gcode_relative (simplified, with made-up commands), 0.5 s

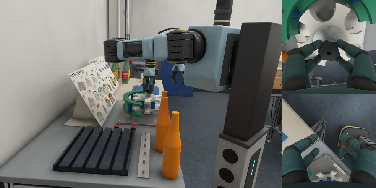R 463 -308 122, -2 -3 -100, -99 -14 2, 45, tips 19 -31 131, 19 31 131, -19 31 131, -19 -31 131. L 424 17 131, 1 1 -100, 56 -83 0, 27, tips 19 22 130, 19 -21 130, -19 -22 130, -19 19 130. Base. Camera -344 778 426, 71 -65 -29, -67 -75 4

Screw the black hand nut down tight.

T1 G91 G1 X0.0 Y0.0 Z0.0 A0.0 B0.0 C0.0 S45.6
T2 G91 G1 X-0.1 Y-0.4 Z-0.3 A-0.5 B0.0 C20.2 S45.6
T2 M100 (thumb) -0.9 7.7 1.3
T2 M100 (index) 0.0 -10.1 0.8
T2 M100 (middle) 0.0 -7.9 1.3
T2 M100 (ring) 0.0 11.7 1.4
